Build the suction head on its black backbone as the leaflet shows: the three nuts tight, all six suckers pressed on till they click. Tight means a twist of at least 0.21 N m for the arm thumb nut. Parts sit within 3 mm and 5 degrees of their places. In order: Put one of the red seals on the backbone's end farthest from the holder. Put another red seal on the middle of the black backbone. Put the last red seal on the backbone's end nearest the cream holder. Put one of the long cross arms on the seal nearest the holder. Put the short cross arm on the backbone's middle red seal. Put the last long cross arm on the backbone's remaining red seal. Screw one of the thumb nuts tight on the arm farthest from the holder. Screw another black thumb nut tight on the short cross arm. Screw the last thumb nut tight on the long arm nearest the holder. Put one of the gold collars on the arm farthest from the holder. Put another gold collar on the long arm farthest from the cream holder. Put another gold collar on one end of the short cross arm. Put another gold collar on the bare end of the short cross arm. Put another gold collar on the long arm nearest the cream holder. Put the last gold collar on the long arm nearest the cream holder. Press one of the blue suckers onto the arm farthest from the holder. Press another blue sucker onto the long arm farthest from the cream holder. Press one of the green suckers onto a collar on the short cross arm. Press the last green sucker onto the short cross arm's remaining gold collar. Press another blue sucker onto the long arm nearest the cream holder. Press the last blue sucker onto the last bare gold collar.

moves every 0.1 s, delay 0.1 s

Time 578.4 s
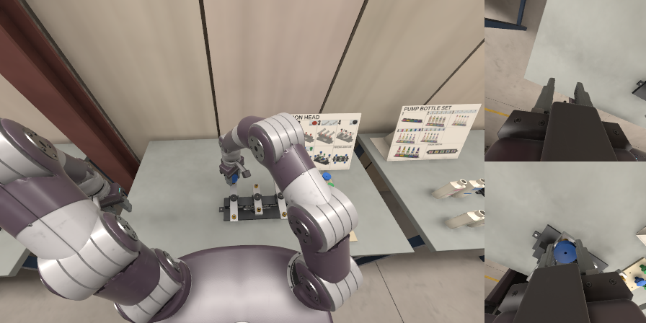C551 R489664358500600500564500577040e517560314 L392651317500600500594500534040e427542285

R501499499500500500514
R501499499500500500511
hold
hold
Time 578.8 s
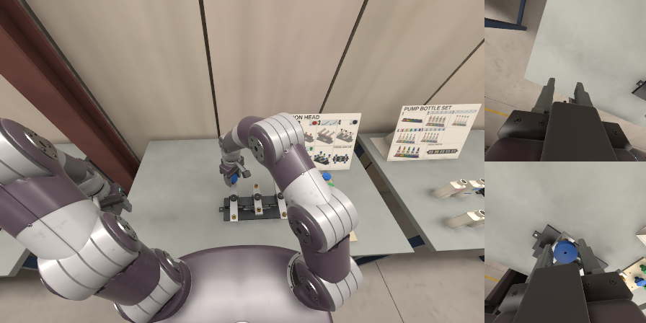C551 R489664358500600500564500577051e517560314 L392651317500600500594500534040e426542285

R501497499
R501492499
R502485500
R508477500500501500500
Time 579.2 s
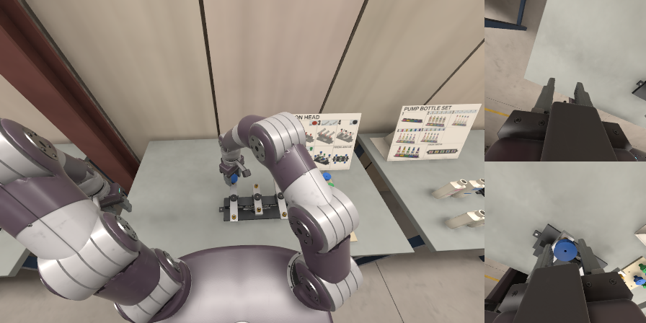C551 R489661358500600500564500577051e518559313 L392651317500600500594500534040e426542285

R516474500500503500500
R533485501500507500500
R548498501500511500500
R555505502500513500500
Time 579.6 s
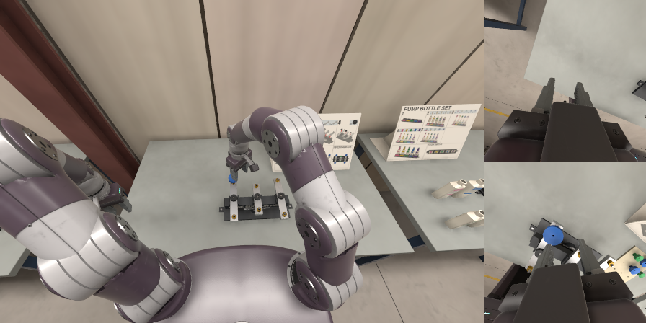C551 R502655359500600500571500570051e526553311 L392651317500600500594500534040e426542285

R556506502500513499500
R556507502500512499500
R556506502500512499500
R556507502500513499500
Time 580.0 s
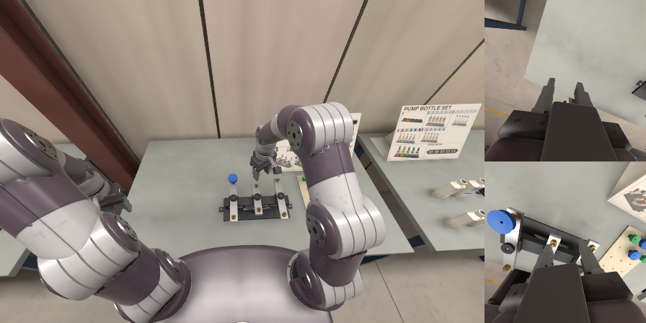C551 R525657360499600500583500556051e537552312 L392651317500600500594500534040e426542285

R556507502500513499500
R556508502500512499500
R556509502500512499500
R555512502500513499500
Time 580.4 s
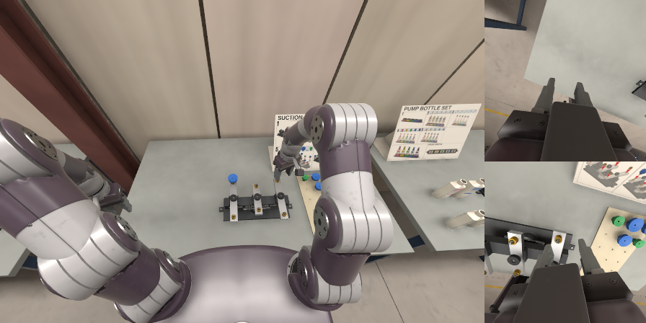C551 R549661362499600500592501540051e548554314 L392651317500600500594500534040e426542285

R554515502500513499500
R553518502500512499500
R553519502500511499500
R553520502501511499500
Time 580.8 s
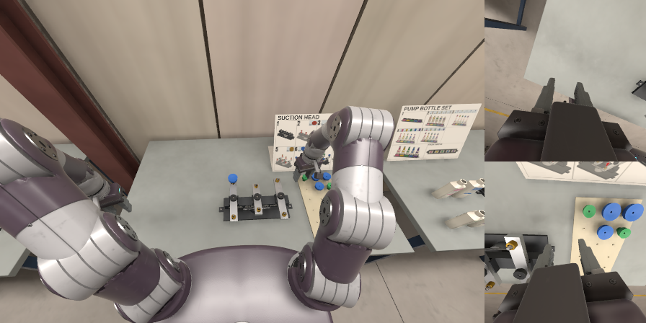C551 R572668363499600499597501523051e561560318 L392651317500600500594500534040e426542285

R552521502501512499500
R547521502500511499500
R540520501500510499500
R526518501
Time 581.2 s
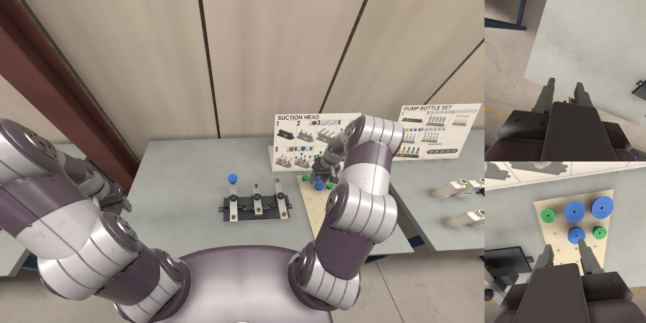C551 R591677364499600499600501507051e573569322 L392651317500600500594500534040e426542285

R511514500
R502508499
hold
hold
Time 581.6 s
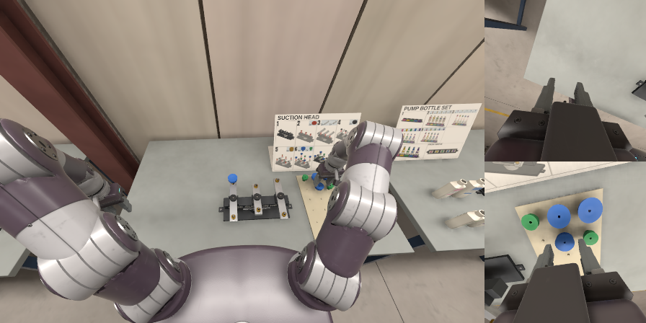C551 R594681365500600500600500505051e575572323 L392651317500600500594500534040e426542285

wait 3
R500499500
hold
hold
R499499499
hold
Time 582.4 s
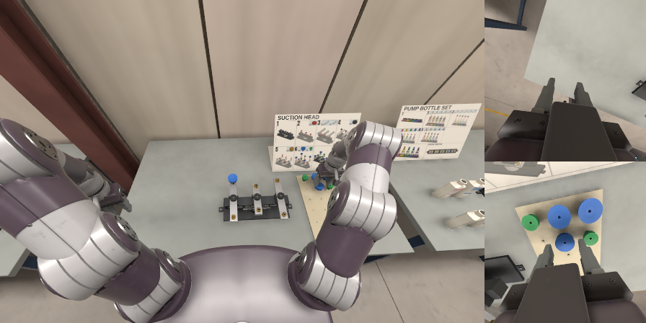C551 R594681365500600500600500505051e575572323 L392651317500600500594500534040e426542285

hold
R500504499
R500509499
R500514499
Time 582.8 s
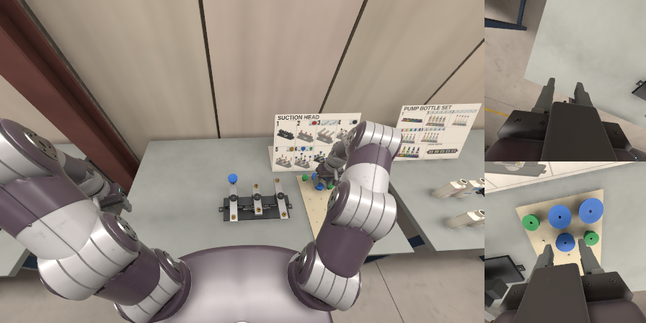C551 R594683365500600500600500505051e575573324 L392651317500600500594500534040e426542285

R500516499
R500515498
R500511499
hold
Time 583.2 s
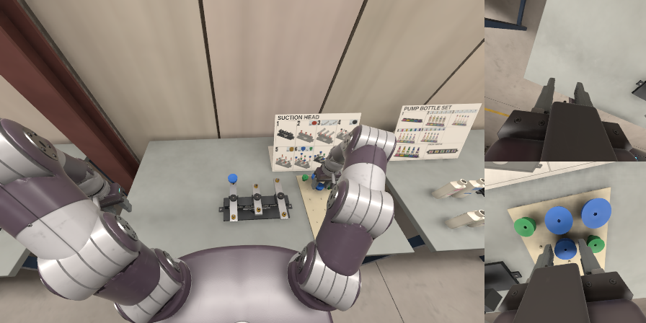C551 R594689365500600500600500505051e576578326 L392651317500600500594500534040e426542285

R499501499
hold
R500499499500500500482
hold
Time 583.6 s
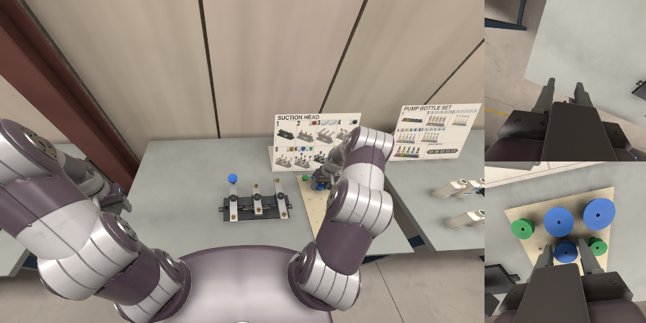C551 R594690365500600500600500505051e576578326 L392651317500600500594500534040e426542285

hold
hold
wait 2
R500493499
R499485498
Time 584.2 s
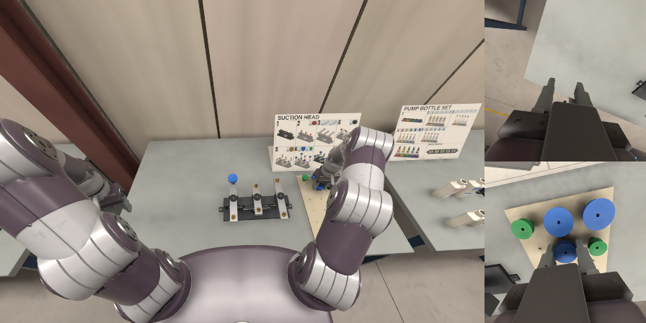C551 R594689365500600500600500505041e576578325 L392651317500600500594500534040e426542285

R494475496
R487469493
R475469488500500500500
R464472484
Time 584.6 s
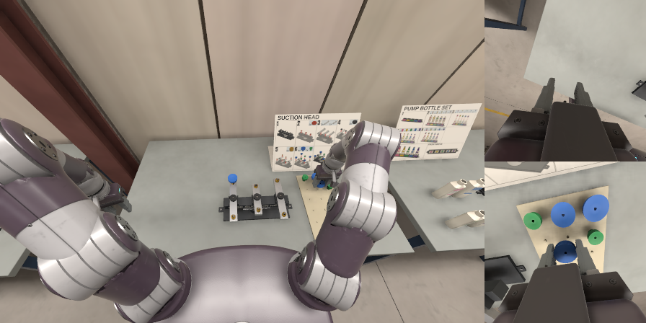C551 R590679363500600500600500505041e571567321 L392651317500600500594500534040e426542285

R457475481
R455478479
R455478479
R454478478
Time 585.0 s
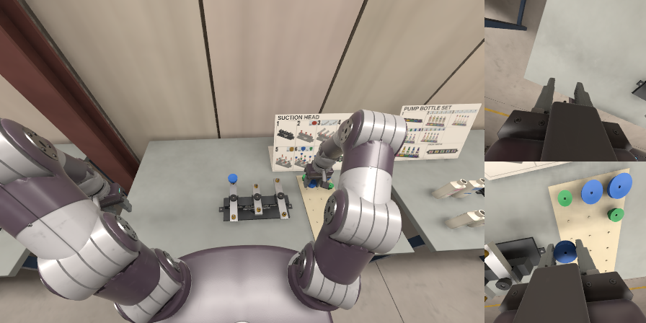C551 R570668354501600501600499505041e559555313 L392651317500600500594500534040e426542285

R454480478
R454483479
R453486479500500501500
R452490478
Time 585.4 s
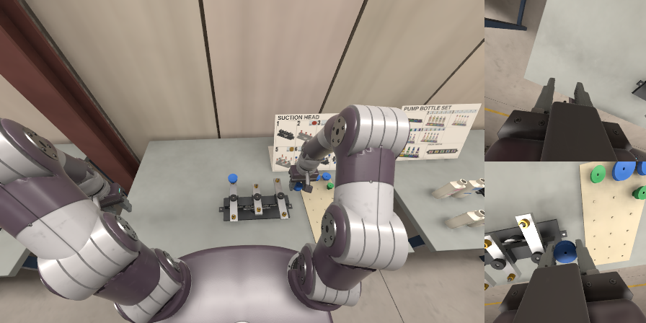C551 R552661346501600501600499505041e548547303 L392651317500600500594500534040e426542285

R452494477
R451496477499500501500
R451497477
R451497477
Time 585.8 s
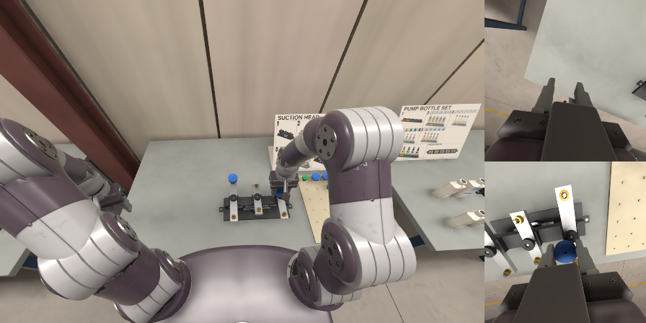C551 R531659337502600501600498505041e538544297 L392651317500600500594500534040e426542285

R451497477
R451496477
R451496477
R451497478
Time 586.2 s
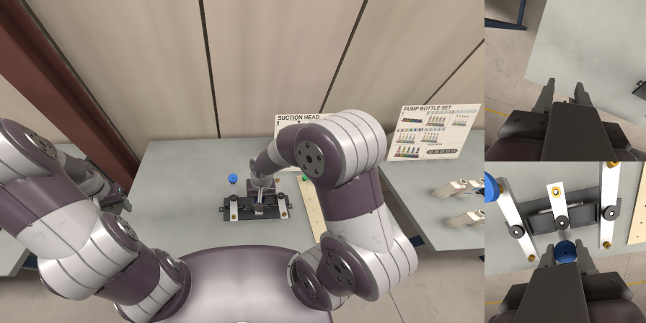C551 R508657326501600501600499505041e529544291 L392651317500600500594500534040e426542285

R454498479
R460499482
R475504488
R489507494
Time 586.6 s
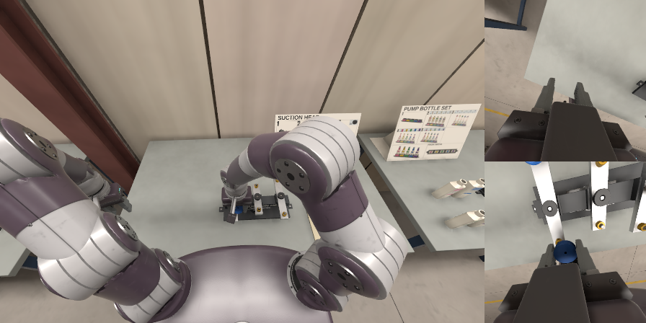C551 R492657319501600501600499505041e522545289 L392651317500600500594500534040e426542285

R498505498500500501500
hold
hold
hold
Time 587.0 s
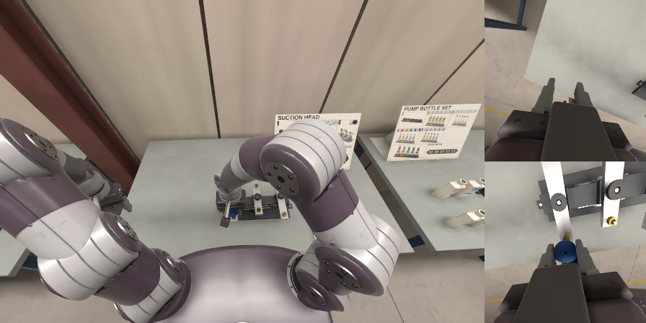C551 R491659318500600500600500505041e521546290 L392651317500600500594500534040e426542285

R501501499
R501503499
R502504499
R503504499
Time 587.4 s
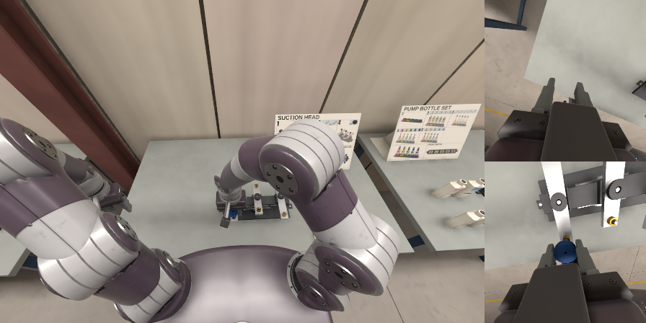C551 R491660318500600500600500505041e520546290 L392651317500600500594500534040e426542285

R503504499
R501505499
R501505499
R501505499
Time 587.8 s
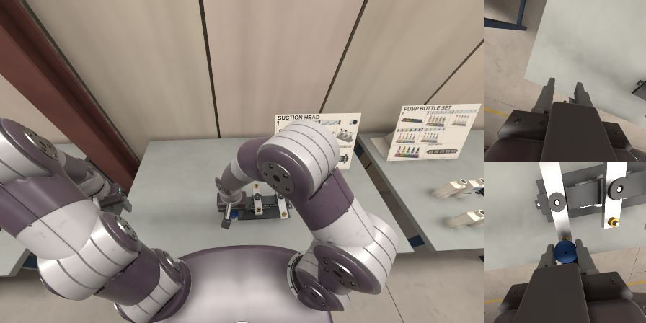C551 R491662318500600500600500505041e519547291 L392651317500600500594500534040e426542285

R501506499
R501507500
R500508500
hold
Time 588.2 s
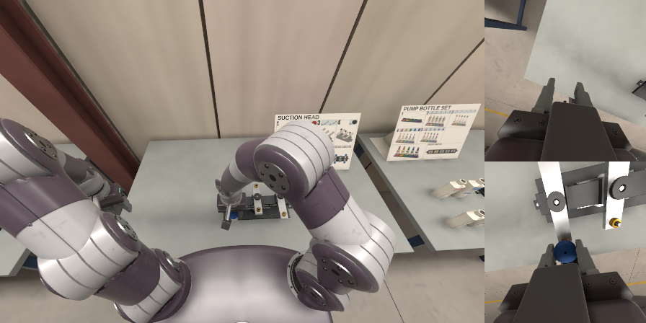C551 R491664318500600500600500505041e518548292 L392651317500600500594500534040e426542285

hold
R500501500
R500499500
R500498500
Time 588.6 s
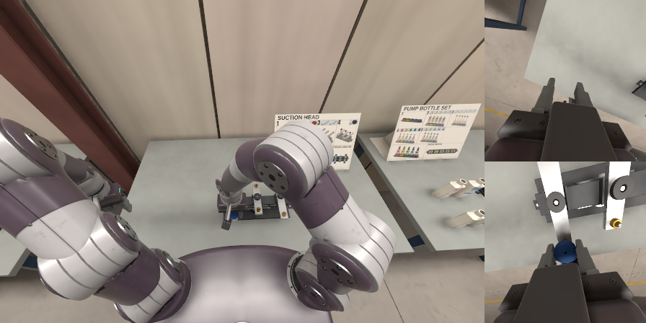C551 R491664318500600500600500505041e518548292 L392651317500600500594500534040e426542285

hold
hold
R501499499
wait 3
R501499499500500500514
R501499499500500500509
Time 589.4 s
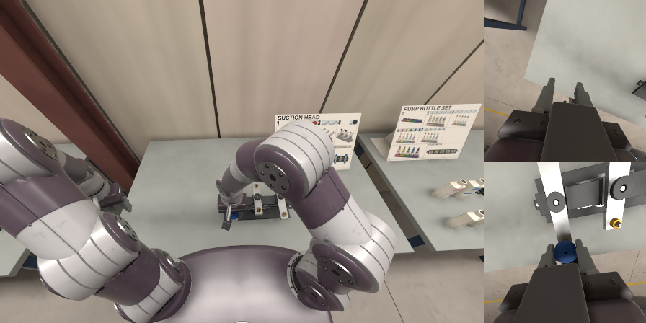C551 R491664318500600500600500505046e519548292 L392651317500600500594500534040e426542285

hold
hold
R501497500
R501491500
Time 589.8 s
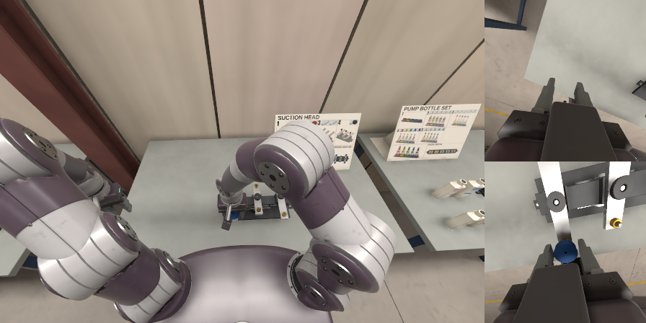C551 R491664318500600500600500505050e519548292 L392651317500600500594500534040e426542285

R502484500
R505476502
R513476508
R527488516
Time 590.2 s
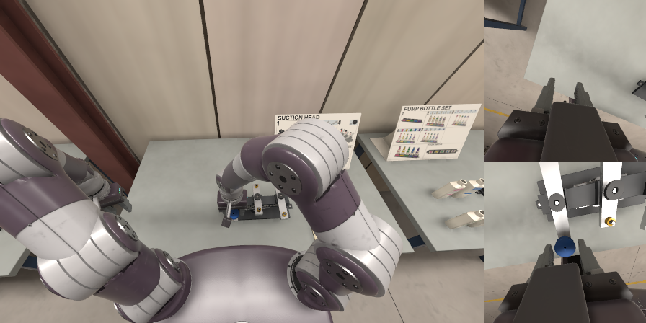C551 R493656319500600500600500505050e524544288 L392651317500600500594500534040e426542285

R538499524
R543504528
R545505528
R545505528
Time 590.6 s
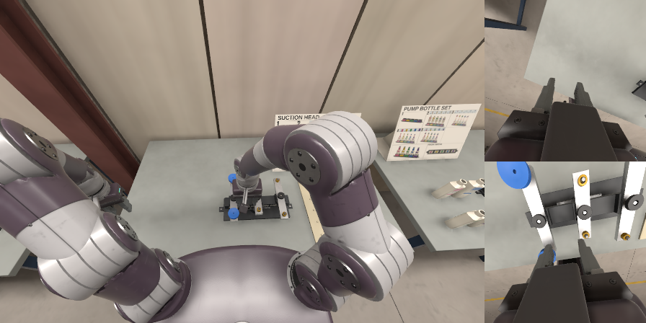C551 R510656331499600500600501505050e531544293 L392651317500600500594500534040e426542285

R545506528
R545506528
R545505528
R545505528
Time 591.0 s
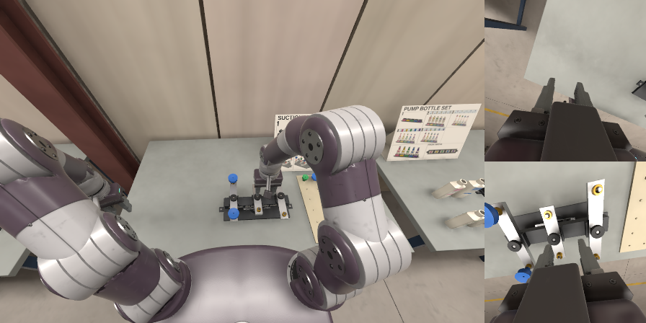C551 R527658342499600500600501505050e539546302 L392651317500600500594500534040e426542285

R545506527
R545507527
R544508528
R543510527
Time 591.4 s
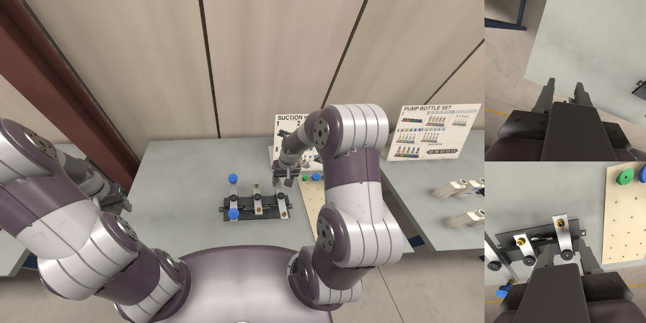C551 R545660354500600500600500505050e547551311 L392651317500600500594500534040e426542285

R542513526501501500500
R542517526
R541521526501500499487
R541523525
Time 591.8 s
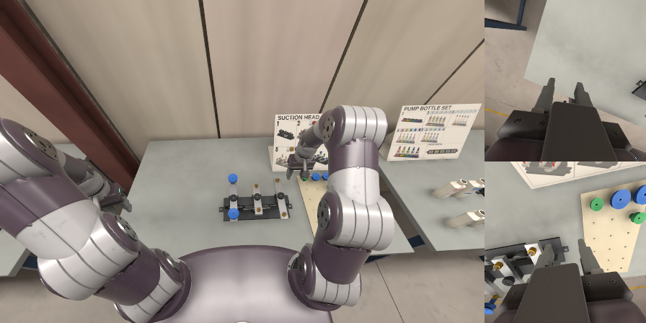C551 R562667366499600500600501504047e557561320 L392651317500600500594500534040e426542285

R538523523
R533523521
R526522515
R515517508
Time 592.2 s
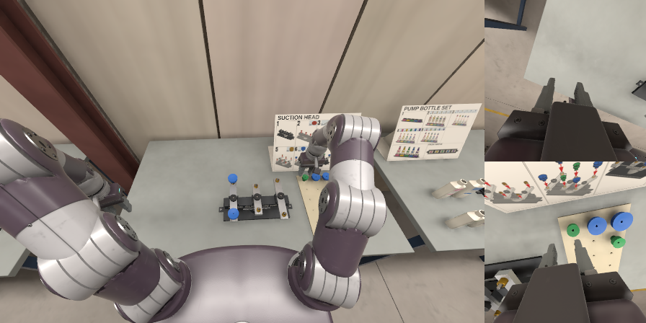C551 R577677376499600500600501505037e565573328 L392651317500600500594500534040e426542285

R505512502
R501506500
hold
hold
